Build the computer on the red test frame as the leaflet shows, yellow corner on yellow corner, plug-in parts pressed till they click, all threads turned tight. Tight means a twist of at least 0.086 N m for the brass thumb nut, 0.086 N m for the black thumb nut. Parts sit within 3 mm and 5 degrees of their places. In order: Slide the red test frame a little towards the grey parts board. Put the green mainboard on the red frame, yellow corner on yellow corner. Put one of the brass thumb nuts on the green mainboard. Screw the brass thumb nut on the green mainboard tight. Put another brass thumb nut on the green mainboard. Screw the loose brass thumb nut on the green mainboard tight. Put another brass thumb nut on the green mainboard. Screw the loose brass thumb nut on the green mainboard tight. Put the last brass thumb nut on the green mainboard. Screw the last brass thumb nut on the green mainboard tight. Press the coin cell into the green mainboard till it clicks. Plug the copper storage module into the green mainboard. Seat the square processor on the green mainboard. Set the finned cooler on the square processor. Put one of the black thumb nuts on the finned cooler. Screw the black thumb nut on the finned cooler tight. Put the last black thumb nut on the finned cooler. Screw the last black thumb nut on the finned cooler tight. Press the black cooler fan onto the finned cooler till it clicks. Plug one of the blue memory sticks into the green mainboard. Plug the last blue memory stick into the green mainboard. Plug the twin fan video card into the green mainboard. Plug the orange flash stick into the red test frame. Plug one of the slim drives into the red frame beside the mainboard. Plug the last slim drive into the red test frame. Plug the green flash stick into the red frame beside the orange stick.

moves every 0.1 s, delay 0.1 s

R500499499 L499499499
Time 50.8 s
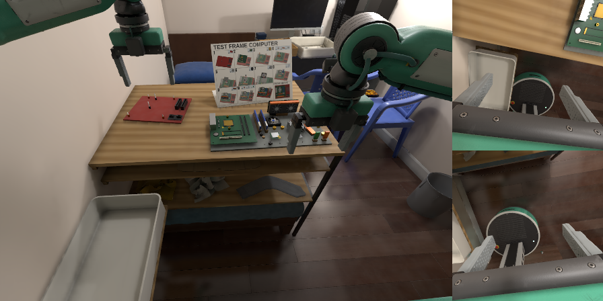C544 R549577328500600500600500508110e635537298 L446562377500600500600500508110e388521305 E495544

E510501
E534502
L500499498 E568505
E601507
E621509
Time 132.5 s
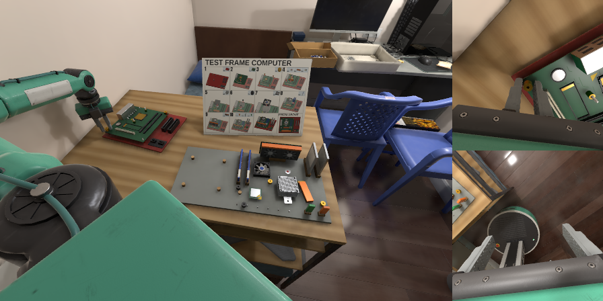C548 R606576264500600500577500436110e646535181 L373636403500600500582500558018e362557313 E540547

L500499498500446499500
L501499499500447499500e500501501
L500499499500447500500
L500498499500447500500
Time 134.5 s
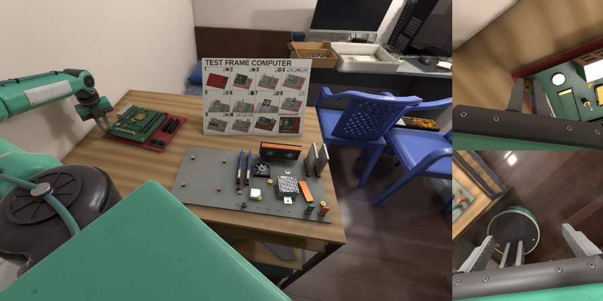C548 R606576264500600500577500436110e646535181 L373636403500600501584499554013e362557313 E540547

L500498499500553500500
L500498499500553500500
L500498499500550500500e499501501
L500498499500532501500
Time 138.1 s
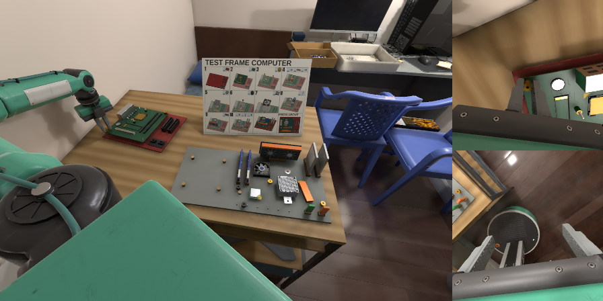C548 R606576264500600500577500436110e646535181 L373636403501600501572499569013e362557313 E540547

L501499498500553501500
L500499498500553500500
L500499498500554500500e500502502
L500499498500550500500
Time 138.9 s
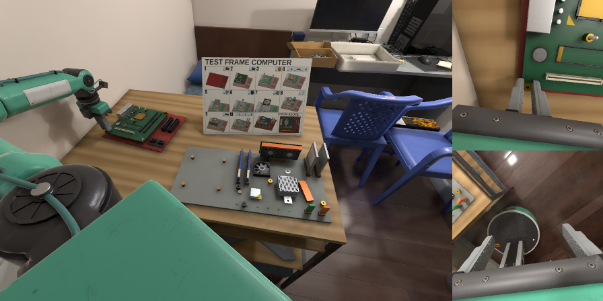C548 R606575264500600500577500436110e646534181 L374635403501600501593500462013e362557312 E540547

L500499498500498500510
L500499498500493500505
L500499499499475500500
Re501500501 L500498499500458500500e501501502
L500498499500449500500
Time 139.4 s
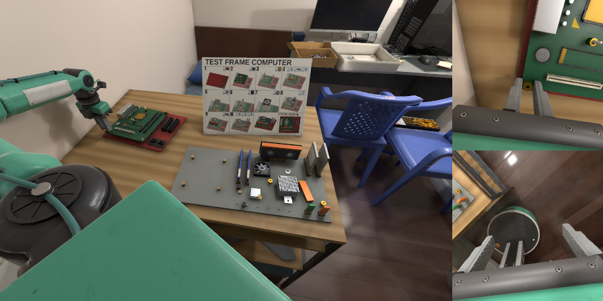C547 R606575264500600500577500436110e646534182 L374635403501600500597499477018e362557313 E540547

L500498499500447500500
R500500498 L500499499500446500500e500500502
L500499499500447500500
L500499498500447500500
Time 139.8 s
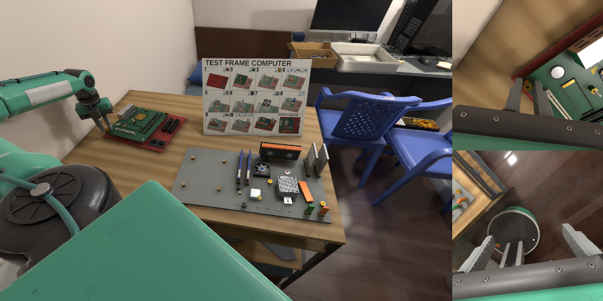C548 R606576264500600500577500436110e646535182 L373636403500600500582499558018e362557313 E540547

L500498498500446500500e499500500
L500498499501446500500
L500498499501446500500
L500499498500447500500
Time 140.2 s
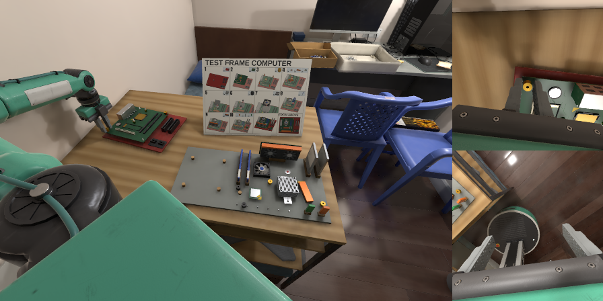C548 R606576264500600500577500436110e646535182 L373636403500600500517499598018e362557313 E540547

L500499499500451500500e500501501
L500499499500468500500
hold
hold
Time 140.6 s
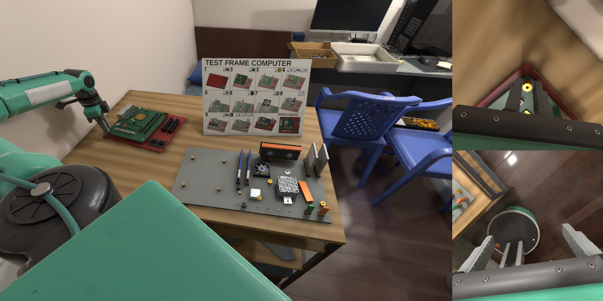C548 R606576264500600500577500436110e646535182 L373636403500600500463500593018e362557313 E540547

hold
L500498498501502500492
L500498498501507500500
L500498498500524500500
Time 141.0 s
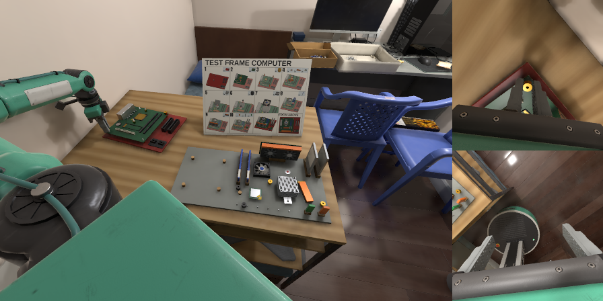C548 R606576264500600500577500436110e646535181 L373636403500600500462500593014e362557313 E540547

L500498498500542500500
L500498499500552500496
L500498499500554500500e500502501
L500498498500554501500
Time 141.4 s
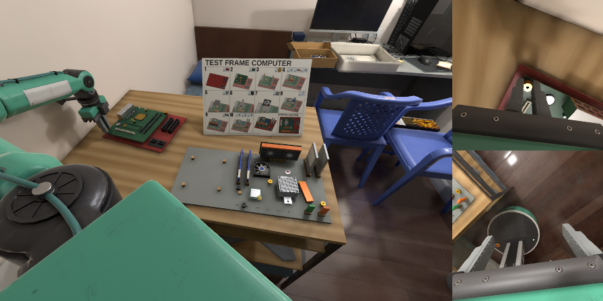C548 R606576264500600500577500436110e646535181 L373636403501600501512499599013e362557313 E540547

L500498498500553501500
L500498498500553500500e500501502
L500498498499553500500
L500498498499554500500
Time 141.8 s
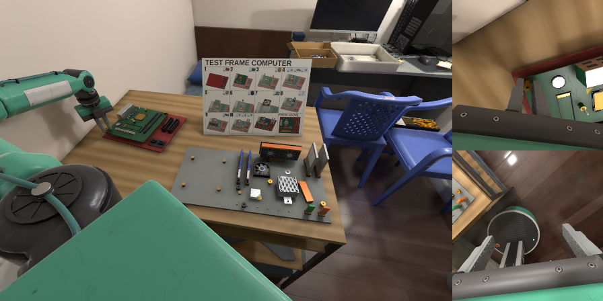C548 R606576264500600500577500436110e646535181 L373636403500600501578499562013e362557312 E540547

L500498498500554500500e500502501
L500498498500553500500
L500498498500550501500
L500498498500532501500
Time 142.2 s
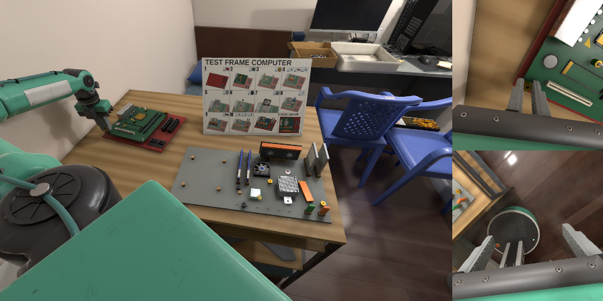C548 R606576264500600500577500436110e646535181 L374636403501600501599499490013e362557312 E540547

L500498498500513500500
L500498498500502500500
hold
L500498498500499500510
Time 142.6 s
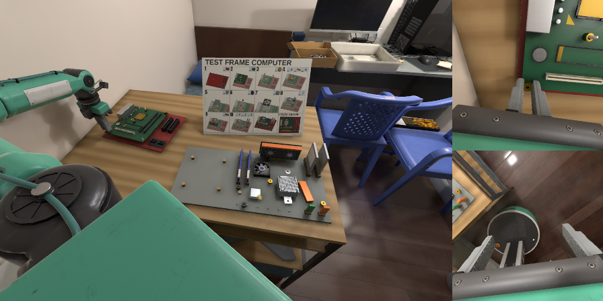C548 R606576264500600500577500436110e646535181 L374636403501600501592500461013e362557313 E540547

L500498498500497500505
L500499499500492500500
L500499499500476500500e500503502
L500499499500458500500
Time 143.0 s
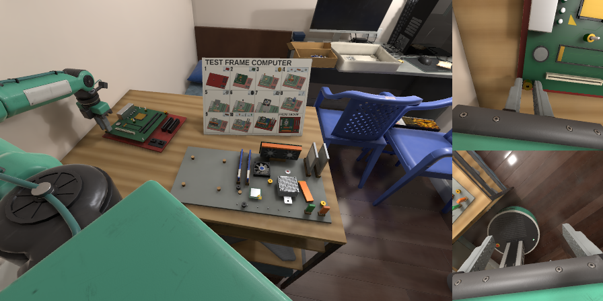C547 R606576264500600500577500436110e646535182 L374636403501600501594500466018e362557313 E540547

L500498499500448500500
L500498499500447500500
L500499499500446500500e500501501
L500499498500446500500
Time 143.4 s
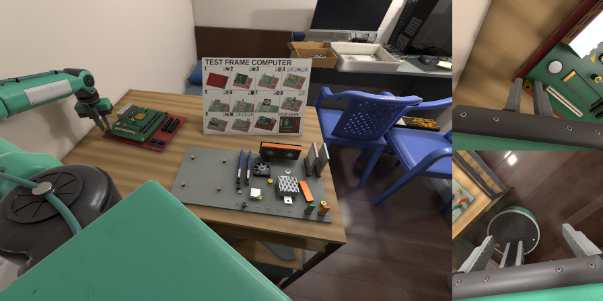C548 R606576264500600500577500436110e646535182 L374635403500600500595500532018e362556313 E540547

L500499498500447500500
L500498498501447500500
L500498499501447500500e499501500
L500498499500447500500
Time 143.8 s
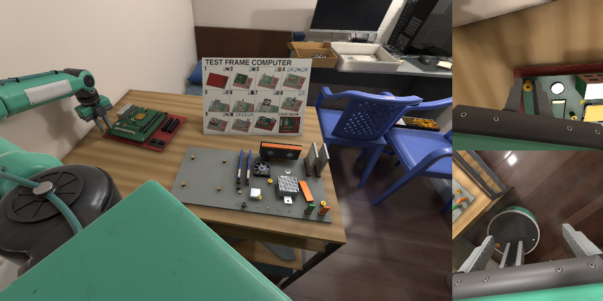C548 R606576264500600500577500436110e646535182 L373636403500600500545500589018e362556313 E540547

L500499499500447500500
L500499498500450500500
L500499498501468500500
L500499498501487500500
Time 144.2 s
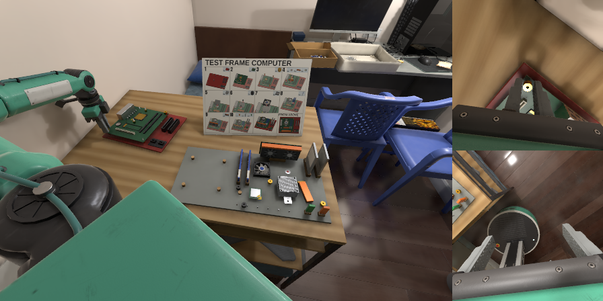C548 R606576264500600500577500436110e646535182 L373636403500600500472500596018e362556313 E540547

Le499504500
L500498499
hold
L500499499500501500492
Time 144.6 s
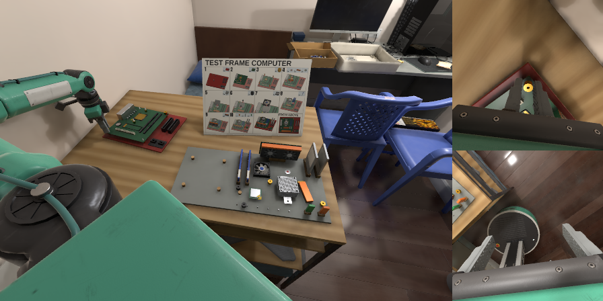C548 R606576264500600500577500436110e646535182 L373636403500600501461499592018e362557313 E540547

L500499499500502500500
L500498499500507500500
L500498499500524500500
L500498499500542500500
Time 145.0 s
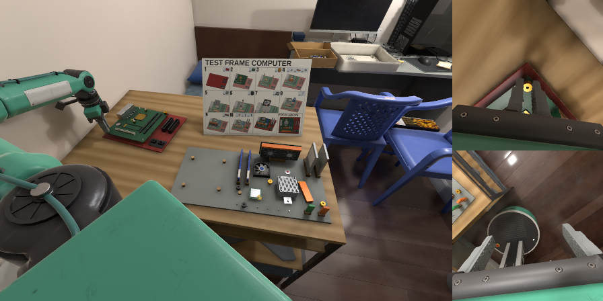C548 R606576264500600500577500436110e646535181 L373636403500600501469500595013e362557313 E540547

L500498499500552500496
L500498499500553500500e500502501
L500498499500554500500
L500498499500553500500
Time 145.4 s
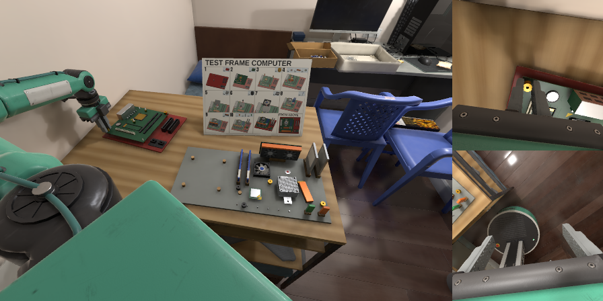C548 R606576264500600500577500436110e646535181 L373636403500600501532499595013e362557313 E540547

L500498499500553500500e500501502
L500498499500551500500
L500498499500539500500
L500498499500526501500
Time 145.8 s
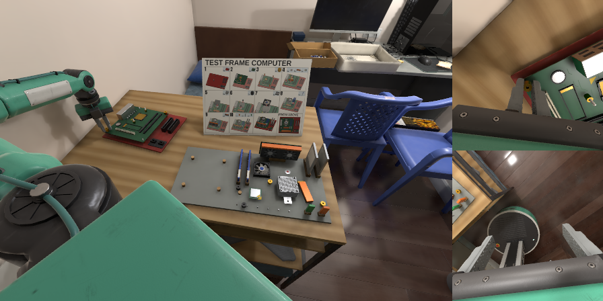C548 R606576264500600500577500436110e646535181 L373636403501600501588499547013e362557313 E540547

L500498499500519501500
L500498499500518500500e499502500
L500498499500518500500
L500498499500520500500
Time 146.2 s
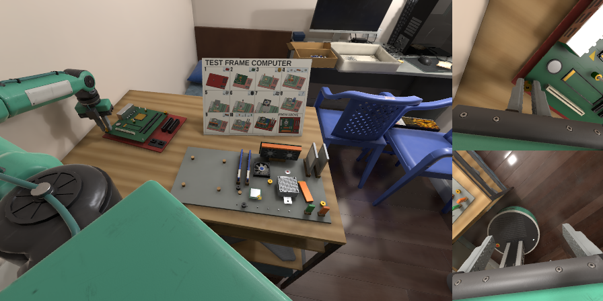C548 R606576264500600500577500436110e646535181 L373636403501600500599499512013e362558313 E540547

L500498499500531500500
L500499499500541500500
L500499499500530500500e499502500
hold
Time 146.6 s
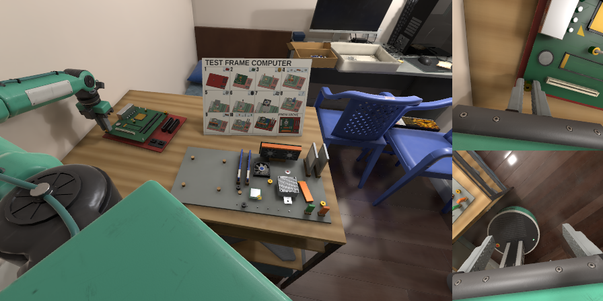C548 R606576264500600500577500436110e646535182 L374636403501600500596499472013e362557313 E540547

L499498499500502500500
hold
hold
L500499499500500500500
